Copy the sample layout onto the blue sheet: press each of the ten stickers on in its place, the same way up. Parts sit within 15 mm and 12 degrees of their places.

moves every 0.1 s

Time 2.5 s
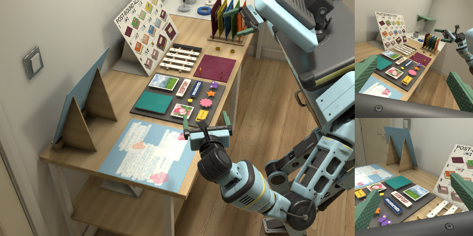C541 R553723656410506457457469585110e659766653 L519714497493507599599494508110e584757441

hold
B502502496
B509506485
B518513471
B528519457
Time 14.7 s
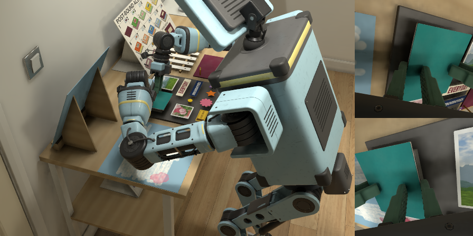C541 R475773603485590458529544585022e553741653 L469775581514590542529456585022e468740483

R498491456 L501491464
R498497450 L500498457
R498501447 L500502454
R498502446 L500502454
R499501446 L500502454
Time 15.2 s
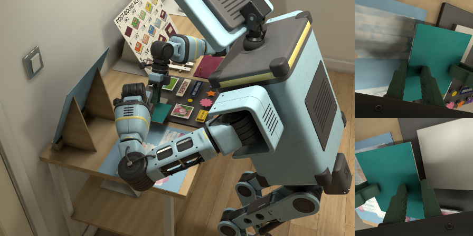C541 R474772580485590459529544585022e544743644 L469773558514590542529456585022e469739460

R499501446 L501502454
R498501447 L500502454
R498501447 L500502454
R498501447 L500502454e519483453
R499501446 L500502453
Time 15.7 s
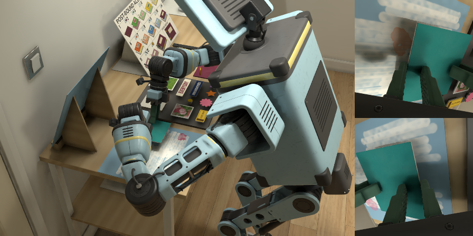C541 R474773554486590458529544585022e533745629 L468774532514590542529456585022e478733434

R499501446 L500501453
R499501447 L500502454
R499503450 L500504457
R499506456 L500506463
R499512468 L501512474
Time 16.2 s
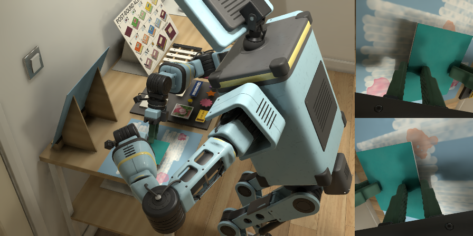C541 R473775529486590458529544585022e526745611 L468776507514590542529455585022e491721414

R500517480 L501517487
R500518489 L501519496
R500516493 L501517501
R500509496 L501510503
R500503496
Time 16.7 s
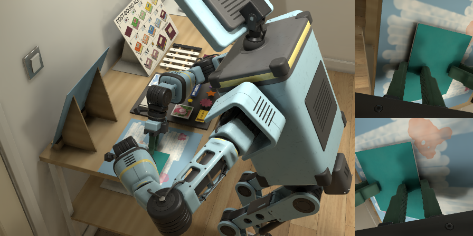C541 R473783525486590458529544585022e527749607 L468784503514590542529455585021e494721412

L502503503
hold
hold
R500499498 L501501501
R501499500 L500499499
R501499502 L500499498
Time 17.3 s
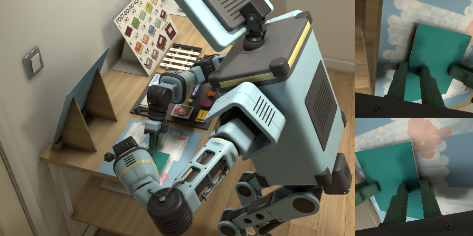C541 R473783525485589458529545585020e527749607 L468783502515589543529455584020e494720412

R502499503 L499500496
R502500505 L498500495
R502497506 L498499495
R502483509 L499494498
R504467513 L501489503
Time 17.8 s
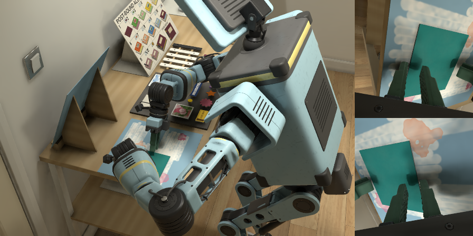C541 R474779527485589457529545584020e528748611 L467783500515589543529454584020e495719410

R509460522 L506490516
R513462531501501500500 L511495529
R517473541504503501500 L513500535
R520484548508505501500 L511504532e484519520
R521491551509505501500 L508508521e489512515
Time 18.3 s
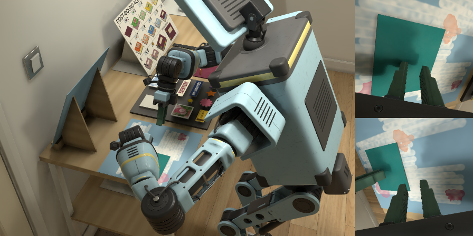C541 R482763546482591463532541585020e530742626 L472781514515589543529455584020e489726418

R522494551508504501500 L503510510
R523496552508504501500 L501509503
R523496552508505501500 L501507501
R522496553508505501500 L501506500
R522497553507504501500 L501503500
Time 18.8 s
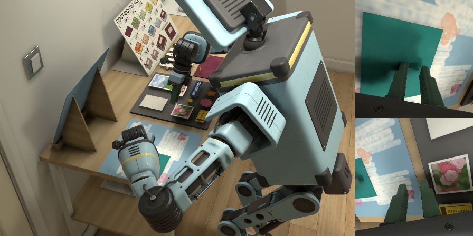C541 R494759573476595478538530588020e543738646 L472783516514589543529455584019e488728420

R522496553507504501500 L500488502
R523496553508504500500 L499471506
R523495552508504501500 L495464516498500503500
R523496552508505501500 L490468527496500507500
R523496552507505501500 L485479539494499510500
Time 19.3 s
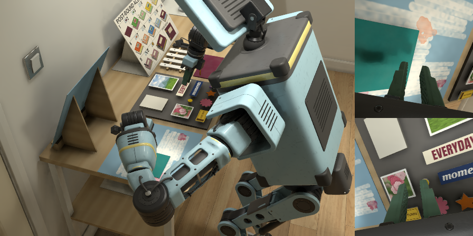C541 R506757601473596493545519587020e563732663 L470770523510591540531459585020e481729426

R522495552507504501500 L482489546493499512500
R522495552507504501500 L482493550493499513500
R523495552507505501500 L482494550493499513500
R524495552508505501500 L482494548493499513500
R523494552508504501500 L483494545493499512500
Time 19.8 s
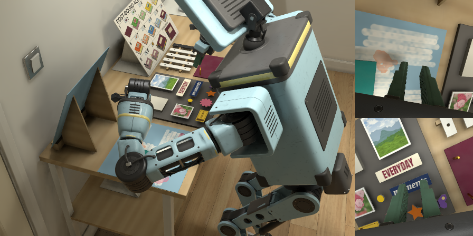C541 R518754630470595508552508585020e591723673 L460766549488595528537478590020e467733459

R522495549507504501500 L486495537495499510500
R521495547506504501500 L490497528496499507500
R517495539506504501500 L494498514498499504500
R513497530505503501500 L498499504
R507498517
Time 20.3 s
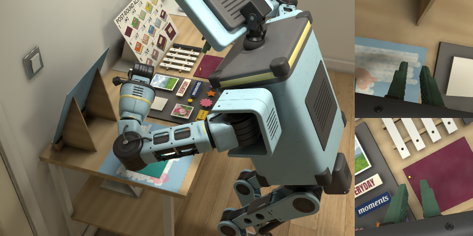C541 R528752652469593521557500582020e614713673 L455764561478595521537488592020e464730475

hold
R500500500
hold
hold
B498497501
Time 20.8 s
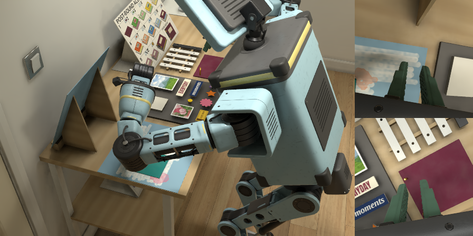C541 R529751654469593522557500582020e615712673 L455764561478595522537488592020e464730474

B496492501
L501500501 B493487502
B490482502
B488478503
B486473504
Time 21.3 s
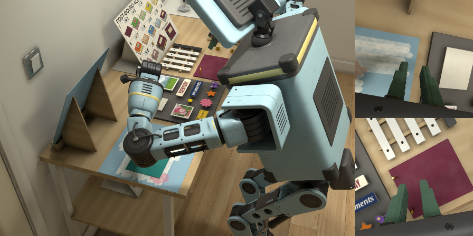C541 R536751659469593521557500582020e621712678 L463764566477595521537488592020e471731479

B484469505
B483467505
B482465505
B481464505
B480463505
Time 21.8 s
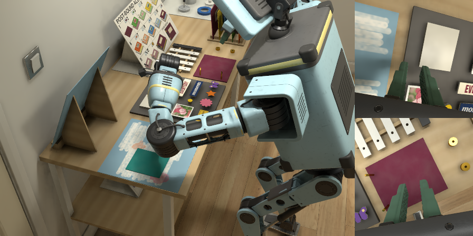C541 R550751671469593521555500584020e634712691 L479764576477595521535488593020e488730489

B480463506
B481464506
B482466505
B484468504
B485472504
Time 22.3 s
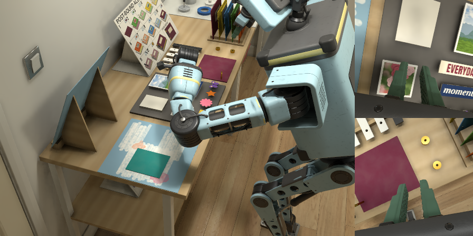C541 R564751683468593520553500585020e648712705 L495764587477595520533488594020e506730500

B487476504
B489480503
B492484502
B495490501
B498495501
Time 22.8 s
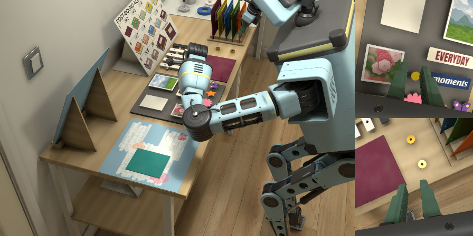C541 R571751689468593520553500585020e655712712 L502764593476595520532488594020e515730506

hold
hold
hold
hold
L494503513499500501540
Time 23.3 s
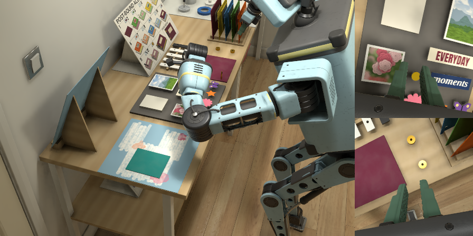C541 R570751689468593520553500585020e655712713 L502764592476595520532488594021e516730506

L487506527498500502540
L483508537497500503540
L481508540497500504540
L480508541498500504540
L480508541498500504536
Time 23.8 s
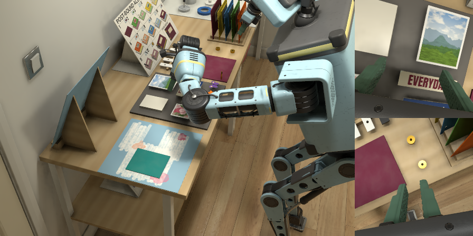C541 R570751689468593520553500585020e655712713 L492769613471595515533495594091e516729526

L482508539498500504500
L483507537498500504500
L486506530498500503500
L489504522499500503500
L494502511
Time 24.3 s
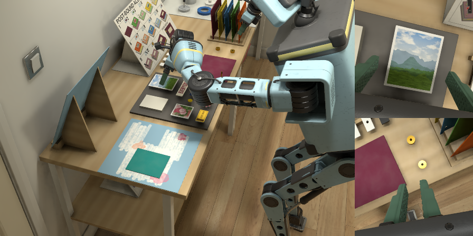C541 R570751689468593520553500585020e655712713 L484772628466593512533500594106e521726546

hold
hold
L500500500
L500502501
L496510502
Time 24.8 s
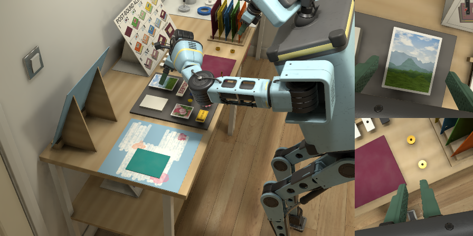C541 R570751689468593520553500585020e655712713 L484773629466593512533500594106e521726547

L493518502
L492520502500499500500
L494516502
L497509501
hold
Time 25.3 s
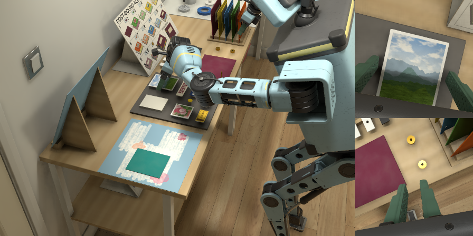C541 R570751689468593520553500585020e655712713 L481781629466593512532500595106e523729550

hold
L500500500500500500478
hold
hold
hold
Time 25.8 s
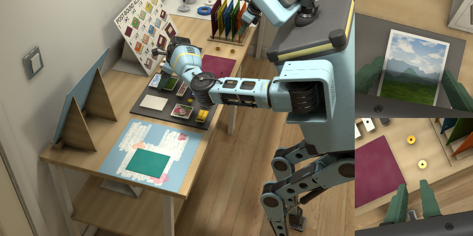C541 R570751689468593520553500585020e655712713 L481781629466593511532500595091e523729550

L500497500
L500488497
L499479491500500500504
L497481477
L496489462
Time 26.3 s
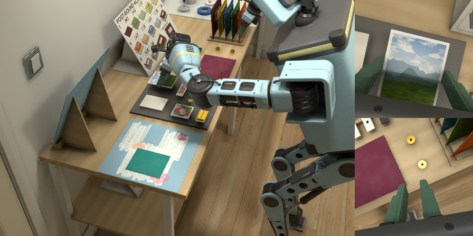C541 R570751689468593520553500585020e656712713 L480773623465593512532500595091e520727544

L495497452
L494500448
L494501446e491502446
L494501446
L494501447
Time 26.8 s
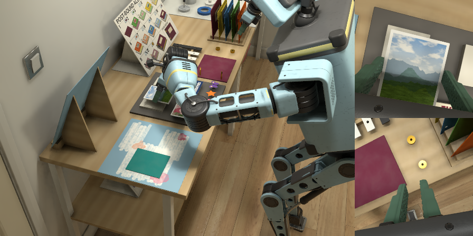C541 R570751689468593520553500585020e656712713 L478773595466593512532500595091e515729517

L494501447
L494501447
L494500447
L494501447
L494501447
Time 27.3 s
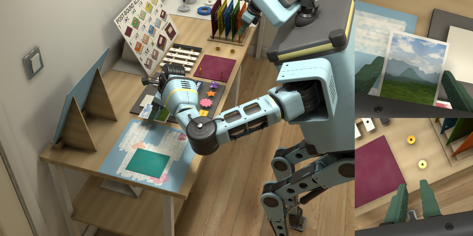C541 R570751689468593520553500585020e656712713 L475773566466593512532500595091e518729490

L494501447
L494501447
L494500447
L495500447
L494500447
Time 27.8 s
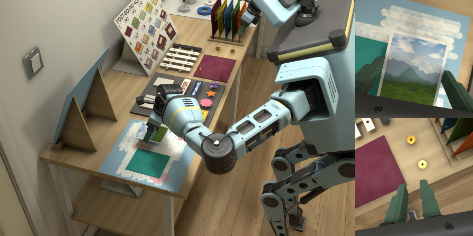C541 R570751689468593520553500585020e656712713 L472773537466593512532500595091e529725467

L494501447e524484464
L494502450
L495504453
L496512466
L498519480
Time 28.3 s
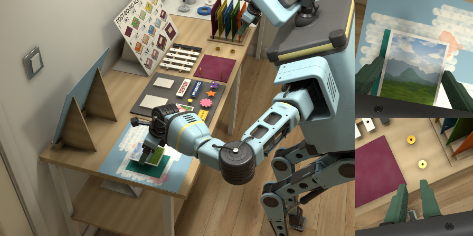C541 R570751689468593520553500585020e656712713 L470777515466593512532499595091e540719452

L499522491
L499519497
L500512501500501501500
hold
hold
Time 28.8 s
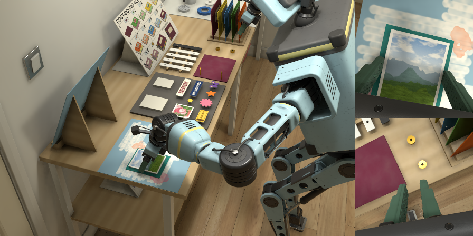C541 R570751689468593520553500585020e655712713 L470784513466593512533500595091e541720452

hold
L500500500500500500510
L500500500500500500507
hold
hold
L500499500
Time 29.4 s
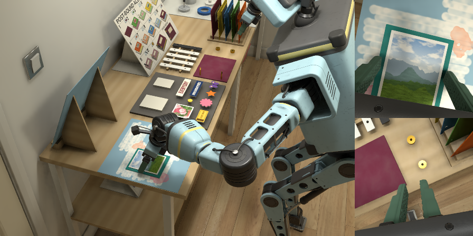C541 R570751689468593520553500585020e655712713 L470784513466593512533500595098e541720452

L500495500
L500491502
L503491513501500499500
L507495525503500498500
L508499531504500498500
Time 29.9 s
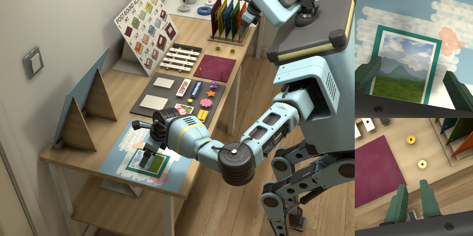C541 R570751689468593520553500585020e655712713 L471780519467593514533498595098e539721453

L508502529504500499500
L505505519
L502508507
L500508500
L500506499
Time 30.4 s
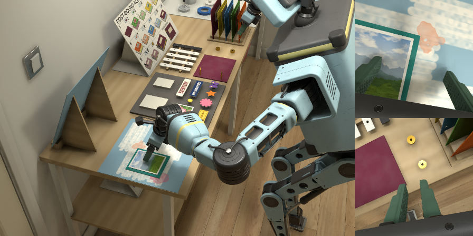C541 R570751689468593520553500585020e655712713 L473783527467593517532494594098e537723456

L500505500
hold
L500505500501500499500
hold
L500502500
L501487501
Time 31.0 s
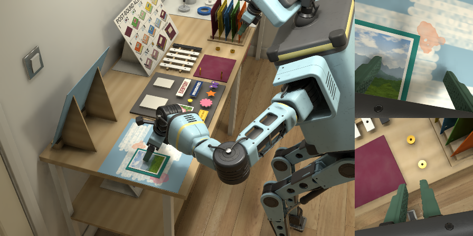C541 R570751689468593520553500585020e655712713 L473783527468593516532495594098e537724456

L503471504
L510465517500500499500
L519474530499500499500e487496513
L524487540498500499500e483502520
L526497544498500499500e480507528
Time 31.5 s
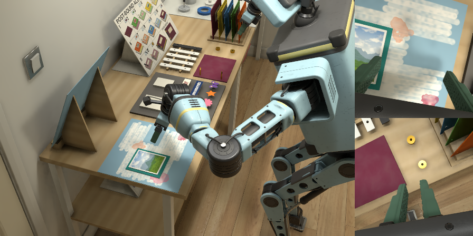C541 R570751689468593520553500585020e655712713 L482770541469594515532496595098e532722461

L528502546498500499500
L527502545498500499500
L527503545498500498500
L527503545498500498500
L527502543498501499500
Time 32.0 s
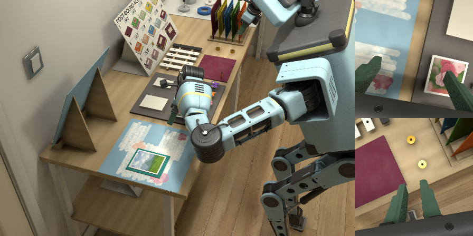C541 R570751689468593520553500585020e655712713 L496771565471595511532498595098e522728481

L525502540498501499500
L520502533
L515501524
L509501513499500500500
hold
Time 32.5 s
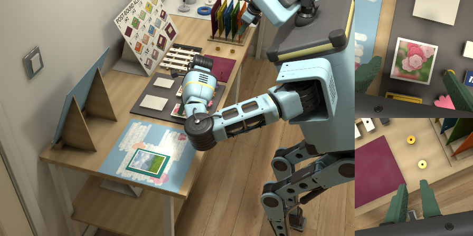C541 R570751689468593520553500585020e655712713 L504772578471595509533501595098e517731497

hold
hold
hold
hold
L496510501500500500492
L493519503
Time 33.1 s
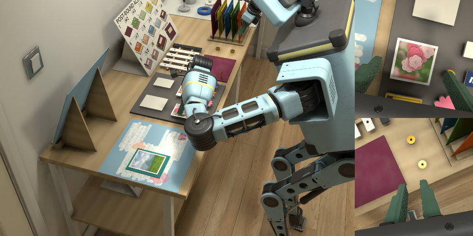C541 R570751689468593520553500585020e655712713 L503774578471595509533501595092e517732497

L493521503
L495516503
L498509502
hold
hold
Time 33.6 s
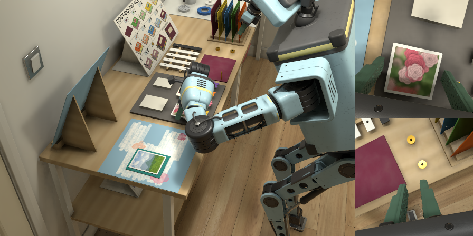C541 R570751689468593520553500585020e655712713 L501781579471595509533501595090e518735498

L500500500501499500478
hold
L499500500500500500500
hold
L500498499
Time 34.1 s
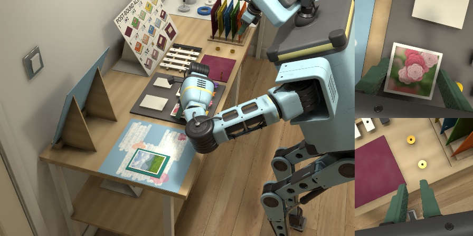C541 R570751689468593520553500585020e655712713 L501781579471595510532500595075e518735497

L500488496
L498478490500500500504
L494482474500502500500
L490492457500505499500
L487499447500506499500
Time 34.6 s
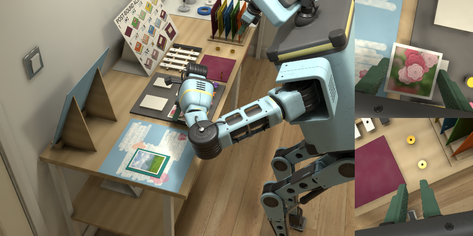C541 R570751689468593520553500585020e656712713 L498774566472595511537500593075e520730486

L487502446500505500500e520486447
L487504446500505500500e523484450
L487505449499505500500
L490512461500504500500
L494520475500502500500
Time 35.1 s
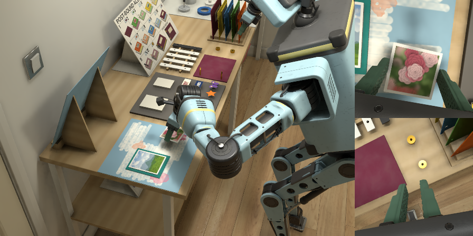C541 R570751689468593520553500585020e656712713 L492778541473595514544500590075e532724462

L497524488
L499521497
L500512500
hold
L500500500
hold
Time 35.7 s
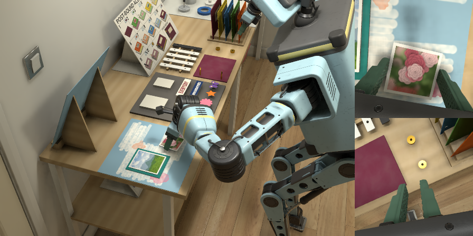C541 R570751689468593520553500585020e655712713 L492785539473595513544500590075e534725460

L500500500500500500510
L500500500500500500509
hold
hold
hold
L500495500
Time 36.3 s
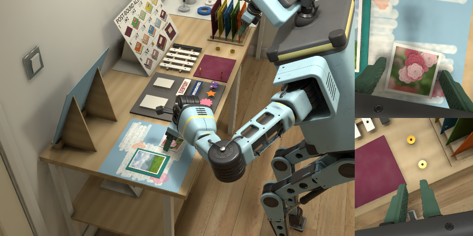C541 R570751689468593520553500585020e655712713 L492785539473596513544500590084e534726460

L499491499
L493491490497500502500
L488494481495500503500
L485497477494500503500
L486500478494500503500
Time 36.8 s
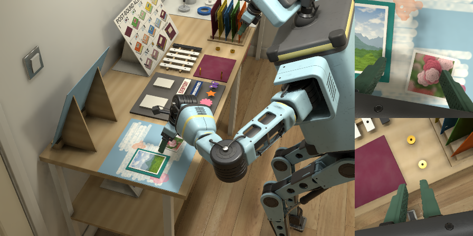C541 R570751689468593520553500585020e655712713 L487781531470595506544508589084e535723458

L491505486496500502500
L497508494
L500508499
L500506500
L500506500
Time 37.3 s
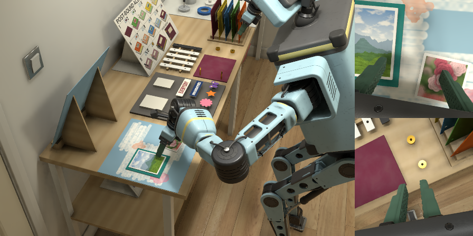C541 R571751689468593520553500585020e655712713 L485783529468595505544510589083e536723457

hold
hold
L501489501
L503473503
L510464512500499500500
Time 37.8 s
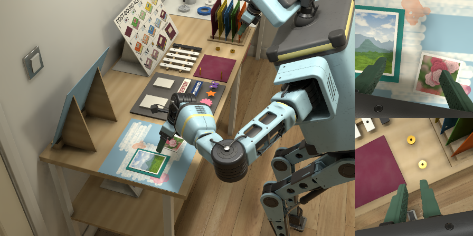C541 R570751689468593520553500585020e655712713 L486776530469595505544510589084e536722457

L521470522501498500500
L529483532501497499500e485499517
L533495537502496498500e483505523
L534502538503496498500
L535503538503497499500
